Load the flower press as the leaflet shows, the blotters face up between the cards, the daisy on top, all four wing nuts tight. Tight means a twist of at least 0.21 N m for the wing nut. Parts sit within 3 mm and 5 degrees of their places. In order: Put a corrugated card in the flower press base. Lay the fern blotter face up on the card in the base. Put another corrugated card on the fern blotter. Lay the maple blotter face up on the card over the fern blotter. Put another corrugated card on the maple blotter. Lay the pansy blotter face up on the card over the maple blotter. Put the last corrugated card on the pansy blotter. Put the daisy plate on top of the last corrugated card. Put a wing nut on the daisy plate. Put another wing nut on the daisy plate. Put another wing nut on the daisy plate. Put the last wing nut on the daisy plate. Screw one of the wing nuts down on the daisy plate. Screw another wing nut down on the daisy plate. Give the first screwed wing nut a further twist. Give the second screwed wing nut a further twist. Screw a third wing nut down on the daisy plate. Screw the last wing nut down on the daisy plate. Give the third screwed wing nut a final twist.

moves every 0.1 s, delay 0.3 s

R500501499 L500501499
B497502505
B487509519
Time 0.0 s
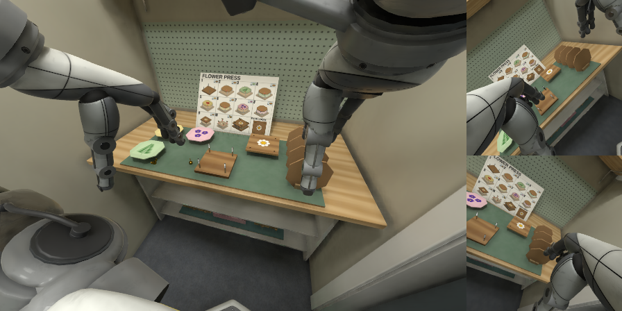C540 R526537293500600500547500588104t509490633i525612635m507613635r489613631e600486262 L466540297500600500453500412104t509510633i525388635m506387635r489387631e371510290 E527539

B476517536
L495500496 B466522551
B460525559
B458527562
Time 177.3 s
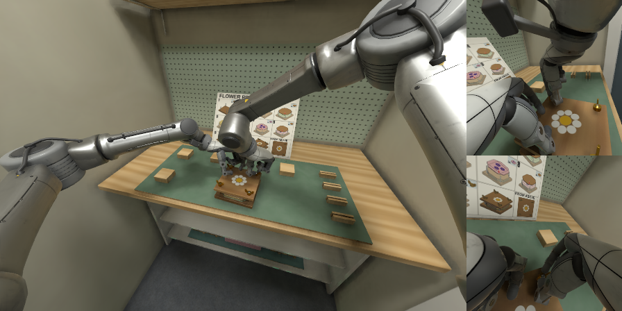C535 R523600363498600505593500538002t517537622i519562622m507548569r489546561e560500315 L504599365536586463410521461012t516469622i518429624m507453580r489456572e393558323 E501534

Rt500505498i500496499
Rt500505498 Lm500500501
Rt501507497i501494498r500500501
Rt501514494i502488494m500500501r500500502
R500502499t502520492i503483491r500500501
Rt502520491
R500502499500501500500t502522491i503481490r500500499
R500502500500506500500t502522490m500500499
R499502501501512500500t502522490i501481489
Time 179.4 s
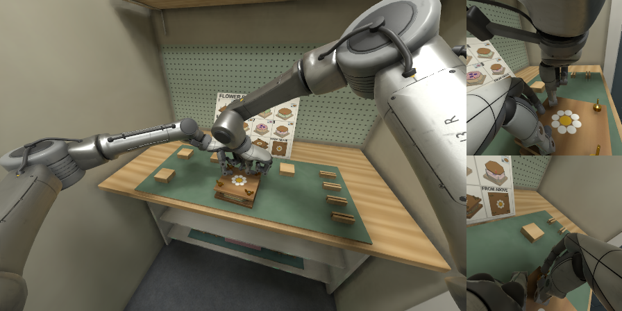C535 R523599363500600508600500503003t517536623i520561622m507548570r489545562e556504317 L503599365536586463410521461012t516469622i518429624m507453580r489456572e393558323 E501534

R499503500499507501500t501509497m500500503r500499503
hold
hold
R500501500500500500500 Lt498508503
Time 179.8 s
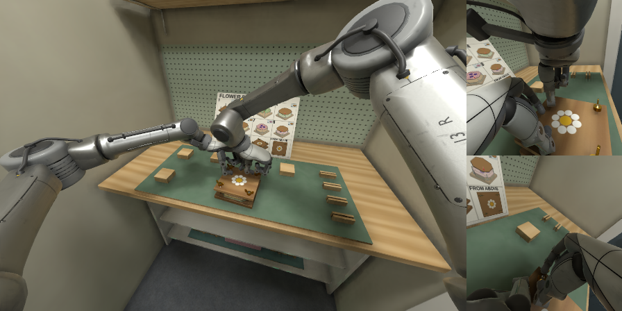C535 R523599362500600509600500493005t517533623i520561623m507547574r489544566e554504318 L503599365536586463410521461012t516469622i518429624m507453580r489456572e393558323 E501534

hold
Lm499499500
hold
R500501500500500500500
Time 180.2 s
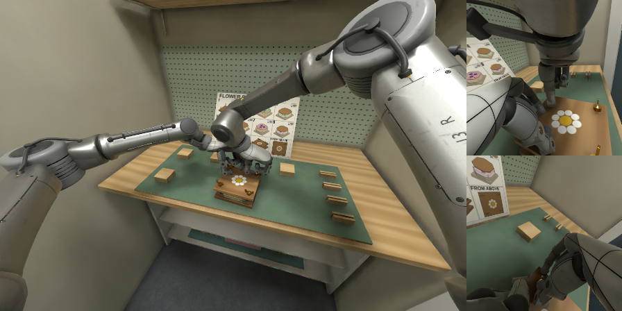C535 R523599362500600509600500495005t517533623i520560623m507547576r489544567e555504317 L503599365536586463410521461012t516469622i518429624m507453580r489456572e393558323 E501534

Lm500500501
hold
hold
hold
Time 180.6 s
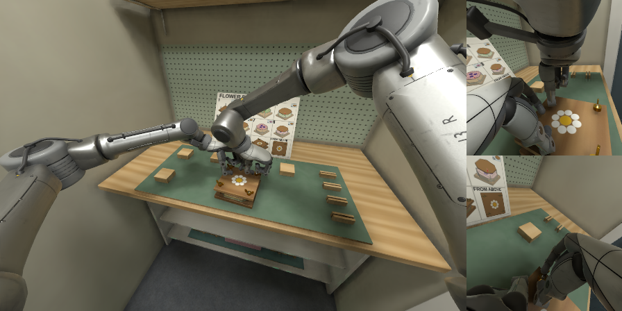C535 R523599362500600510600500497005t517533623i520560623m507547576r489544567e555503317 L503599365536586463410521461012t516469622i518429624m506453580r489456572e393558323 E501534

R500502500500500500500t501509498i500498499m500500501r500500501
R499502500500494500500t501507498i499500500m499500503r500500502 Lt499508502m501500501
R499499500498485500500t501504499i499504501m499500504r500500503
R500495500496479499500m500500502r500500503
R501490500496478499500i499503501m500500502
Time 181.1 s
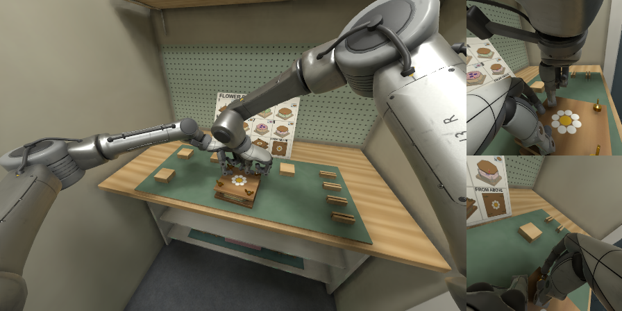C535 R523599362500600510600500502004t517534623i520561623m507547577r489544568e555503317 L503599365536586463410521461012t516469622i518429624m506453580r489456572e393558323 E501534

R501487500496479499500
R499490497496474498500 Lt498508503m499501501
R498495494496468498500e515487490
R497498491498464499500e520487488
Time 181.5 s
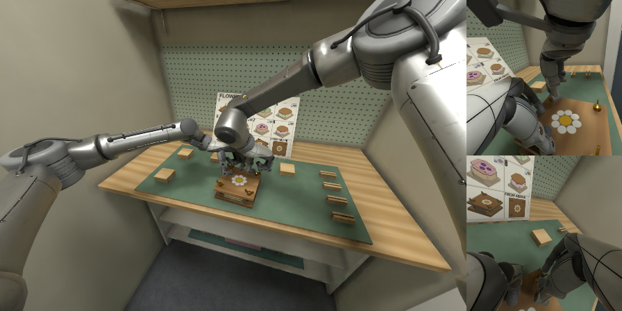C535 R523595362499600504594500534003t517537622i519565624m507547580r489544571e560499314 L504599365536586463410521461013t516470622i518429624m507453580r489456572e393558323 E501534

R497500490499461500500e526489488
R497501490500460500500 Lt498507504
R497501489500460500500
R496501489500459496500
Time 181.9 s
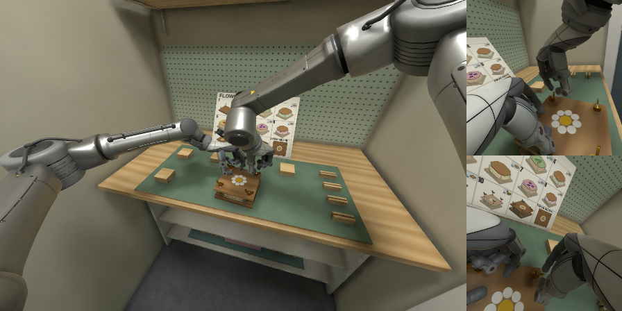C535 R522594359501600499563500578003t517537622i519565624m507547580r489544571e568493309 L504599365536586463410521461012t516470622i518429624m506453580r489456572e393558323 E501534

R496501489500460491500e519497492 Lm500500501
R495501489502460487500e510494492
R495501489504459485500e506493493
R495501489507459485500e505493492 Lt499507503
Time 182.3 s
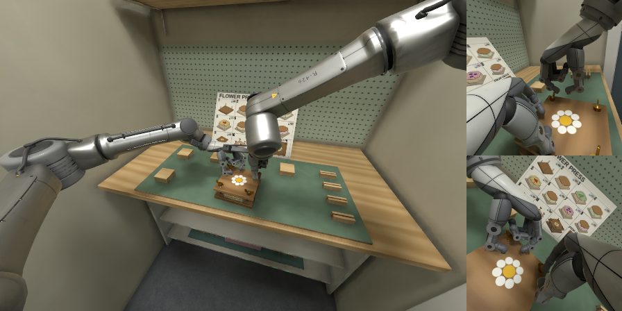C535 R520594354508600501507498600003t517537622i519565624m507547580r489544571e579491305 L503599365536586463410521461012t516469622i518429624m506453580r489456572e393558323 E501534

R496501488508460487500
R496502487507460491500
R497502488505459496500e525499489
R498502489502459499500e521495485
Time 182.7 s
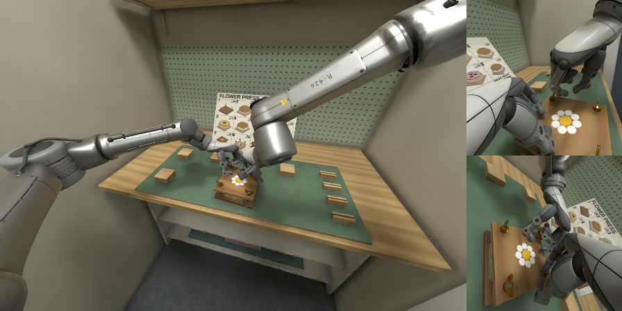C535 R518593350525595521446496584003t517537622i519565624m507547580r489544571e582489301 L504599365536586463410521461012t516469623i518429624m507453580r489456572e393558323 E501534

R498502489500459500500e500483482 Lt499508502
R497501490499460501500e471472482
R496499491499460502500e461474488
R498500489499460500500 Lm500499501
